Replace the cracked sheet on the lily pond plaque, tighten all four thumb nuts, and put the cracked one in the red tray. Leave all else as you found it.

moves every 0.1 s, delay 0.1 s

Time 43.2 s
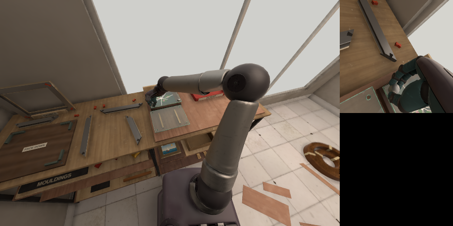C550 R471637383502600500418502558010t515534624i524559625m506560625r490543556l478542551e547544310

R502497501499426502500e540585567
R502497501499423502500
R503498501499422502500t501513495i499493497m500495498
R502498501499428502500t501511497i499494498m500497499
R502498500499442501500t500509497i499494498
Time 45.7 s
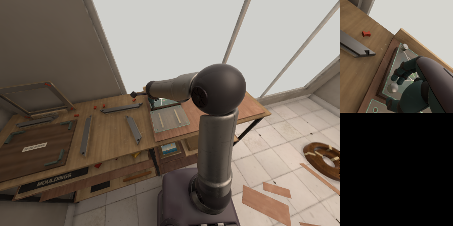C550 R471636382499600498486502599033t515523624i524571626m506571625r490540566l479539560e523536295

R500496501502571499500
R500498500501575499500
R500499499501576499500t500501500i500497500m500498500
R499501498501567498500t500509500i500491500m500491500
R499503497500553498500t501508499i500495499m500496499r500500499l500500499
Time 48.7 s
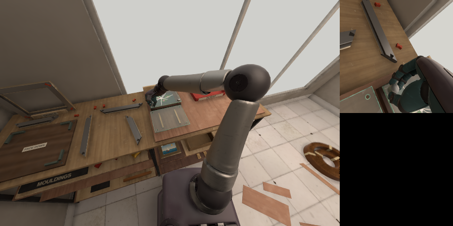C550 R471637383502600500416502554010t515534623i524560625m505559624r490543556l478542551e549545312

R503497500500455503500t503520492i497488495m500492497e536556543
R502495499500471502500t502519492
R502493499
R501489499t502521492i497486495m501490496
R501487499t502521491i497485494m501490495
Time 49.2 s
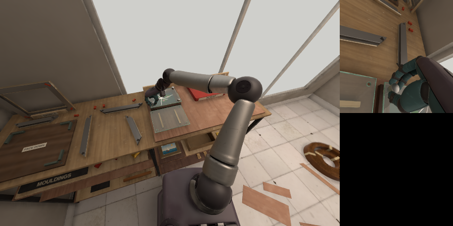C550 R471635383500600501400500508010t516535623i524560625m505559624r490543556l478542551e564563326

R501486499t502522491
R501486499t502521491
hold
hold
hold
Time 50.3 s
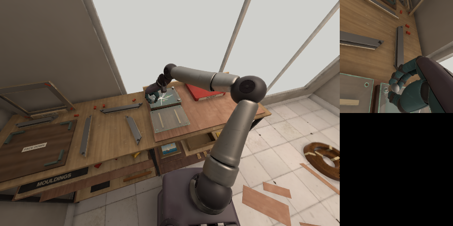C550 R474628382500600500400500510009t516535623i525560625m506559624r490543556l478542551e565561324

R575496482500520500500
R582499480500521500500
R584500479499522500500e538480435
R584500479499522500500
R585500479499522500500
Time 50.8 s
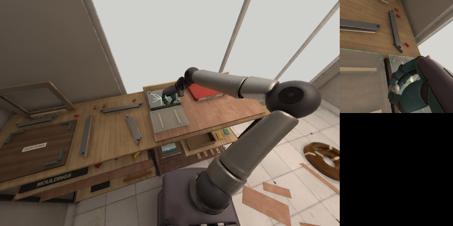C550 R502627376500600501406499535009t516535623i525560625m506559624r490543556l478542551e578551304

R585500479500522500500
R585501479500522500500
R585501479500523500500
R584501480499523500500
R583504480499522499500
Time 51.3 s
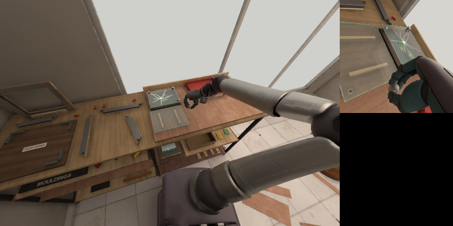C550 R534627369499600501421499561009t516535623i525560625m506559624r490543556l478542551e587547279

R577517481499520499500
R567532483500518499500
R547544488500512500500
R526548493500507500500
R510542497
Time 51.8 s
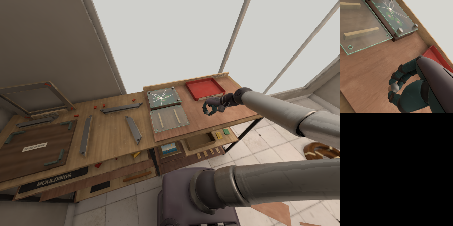C550 R560637363499600500437499578009t516535623i525560625m506559624r490543556l478542551e590548264

R502532499t501516494i497489496m500493497
R500519499t500506498i499496499m500498499
Rt500499500i500501500m500501500
Rt500497500i500503500m500503500
Rt500496500i500505500m500505500
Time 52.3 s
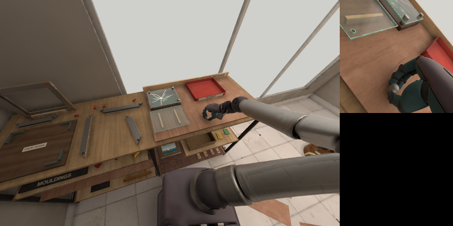C550 R561647362499600500438500579012t516533623i525561625m506560624r490543556l478542551e595552267

Rt500490500i500511500m500510500r500498504l500498504
Rt500490501i500513500m500510501r500499503l500499503
Rt499494501i499512500m500506501r500498507l501498506
Ri498508500r500499504l500500503
R500499499i499500501l500500503
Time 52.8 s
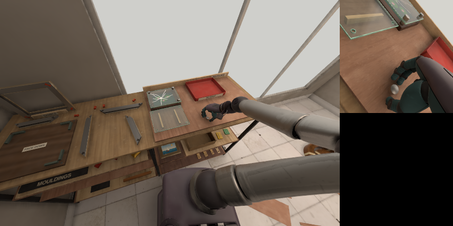C550 R561647362500600500438500579034t515524624i524575625m506571625r490541561l478540556e595552267

R500494499t500502500i500500501m500499500r500500504l500499503
R500485499t501512498i500494500m500495499r500500502l501499501
R499469500t502522494i499490498m499490497r500501499l501500498
R496456502500502500500t499496501i500497500m500502501r500500501l501500501
R481450510500509500500m500505501l500500502
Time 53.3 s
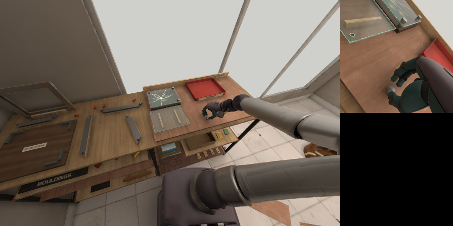C550 R561642362500600500438500579013t516538621i523568625m506564623r490541563l479540557e593550266

R463454518500518500500t499485503i501503501l500500502
R445467527500526500500l500500501
R436481532500531500500e418460527
R438491532500530500500e424470529
R445495529501528500500e436480527
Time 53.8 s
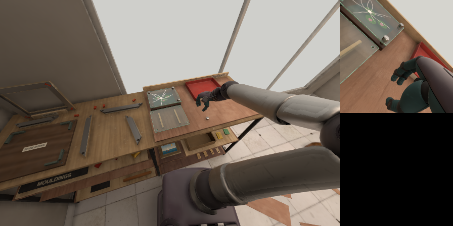C550 R546628371500600499462501592033t515523624i524571626m506571625r490540566l479539559e573537268

R451496526501525500500e448488524
R453496524501524500500e458493524
R453497524501523501500e466497526
R452497524502523501500e470501528
R449498526501525500500e472504534
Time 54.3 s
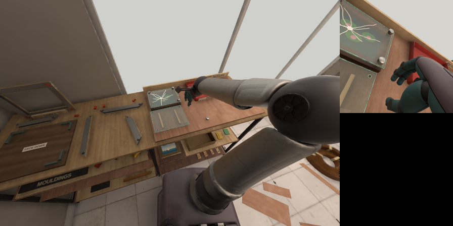C550 R527628381500600499493501600033t515523624i524571626m506571625r490540566l479539560e553532278

R444498528501528500500e472508542
R439498532501531500500e470513552
R434498535502533500500e465520559
R430498537502534500500e459527565
R428498537501535499500
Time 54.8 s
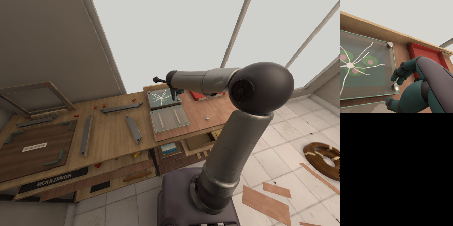C550 R506627393499600499531501595033t515523624i524571626m506571625r490540566l479539560e543535295

R427498537501536500500
R427499536501536500500
R431500533501534500500
R439500529501530499500
R448499525500527500500
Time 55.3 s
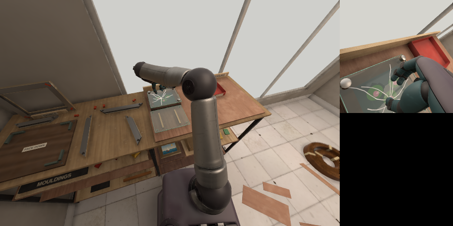C550 R479627407499600500570500572033t515523624i524571626m506571625r490540566l479539560e522551319

R455500522500523500500
R464505517500519500500
R473510512500514500500
R484509506
R493505503
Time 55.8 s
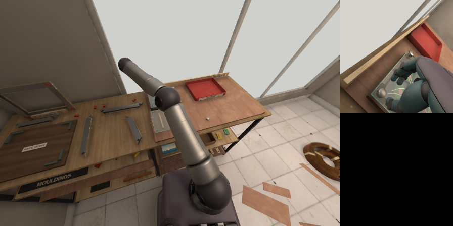C550 R463629415500600500587500550033t515523624i524571626m506571625r490540566l479539560e499576330

hold
hold
hold
hold
R501505499
R500510498t500501500i500499500
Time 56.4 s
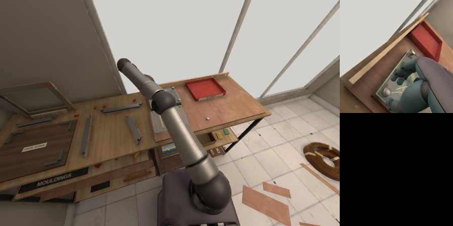C550 R462630416500600500588500548033t515523624i524571626m506571625r490540566l479539560e495582331

R500516498t500508499i500495499m500497499l500500499
R500517498t500503500i500497500m500497500l500499500
R501515499t500507499i499496499m500497499l500500499
R501511499t500502501i500497501m500497501l500500501
R501507499i500496501m500497501
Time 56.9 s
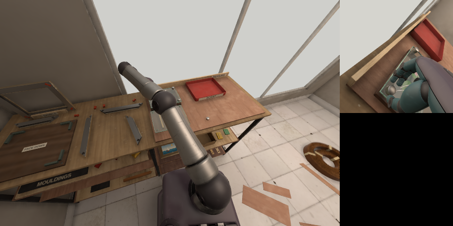C550 R461635416500600500588500548025t515528624i524567625m506568625r490540566l479539559e495582331

R501503499t500502501i500496500m500497501
Rt500504500i500495499m500495500
Rm500495500
Rt500508498i500495499m500496499l500500499
R501499499501499500500t502518493i499491497m500494496r500500497l501500497
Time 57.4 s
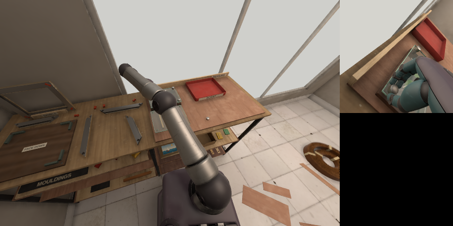C550 R461637416500600500588500548015t515531625i524562625m506562625r490540566l478539560e495583332

R501499499501492500500t503528488i498486495m500490494
R502499499501482500500t503526489r500500497l501501497e521473497
R502499499500465501500m499489496r500500497l501500497
R502499499500450501500i497487495m499490496l500500498
R502499499500437500500r500500497l500500498
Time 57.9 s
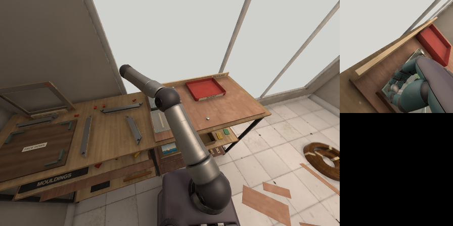C550 R461637416500600500580500561010t517534624i524559625m506560624r490540562l479540556e500576331

R502499498500429500500e566455491
R502499497500426500500t500525490r500500497l500501498
R502499497501425500500
R502500497501428500500t499524491m500492497r499501498l500501498e573504515
R502500498501431501500t499523491i498488496l500501498
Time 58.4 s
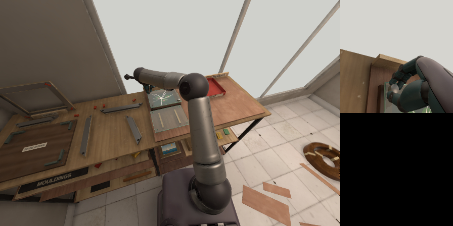C550 R461637416500600499504501600010t518535624i524560625m505560624r491540558l479540553e523560328

R502499499501433501500t498519492i498489496m500493497
R502499500501435501500t497514494i498491497m501495497r500501499l500501499
R502499500501435502500t497512496i498492498m501496498
R502498500500433502500t499516494i498490497m501493497r500502499e518574535
R503498501500431502500t502524490i498487495m500489495
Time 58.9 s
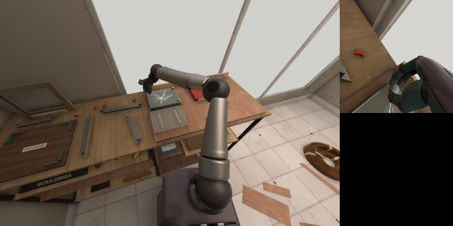C550 R461637416502600500426501567011t515534624i524560625m506561624r490541556l478542551e546573338

R503499501500439502500i498488495
R502499500500451502500t502520492i498490496m499492496
R502499498500468502500t500508498i498496499m500496499
R501498498500482501500t500499500i499501500m500501500
R501497498500498501500t500497500i500503500m501503500
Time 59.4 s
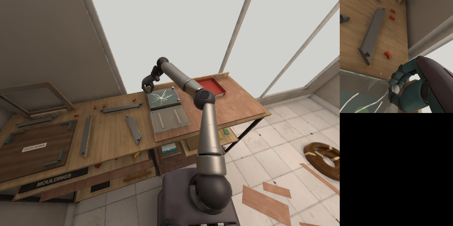C550 R462637416500600501400500500011t514534624i524559625m506561624r490543556l478542551e539593347

R501496498500512500500t500495500i500504500m500505500
R502495499500531500500t500490500i500511500m500510500r500498503l501498502e533480492
R502496499500549500500i500509500m500508500r500497504l501498503e538463485
R501497498500560501500t501494500m500503500r500498506l501498506e530448477
R501498497500564501500l500499505
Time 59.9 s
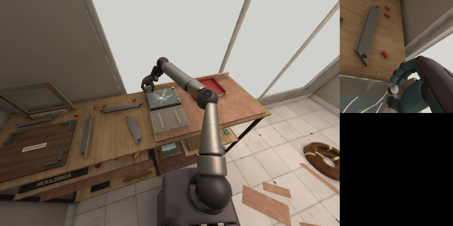C550 R462636416501600500402501519030t514524624i524569625m506571625r490541558l479540553e545589345

R500500497500564501500l500499503
R501500498500565501500r500500502l500500502e463435464
R501499498501566502500m500500501r500500502
R501497499501570502500r500500502l501500502e435459469
R501496500502573501500r500500502
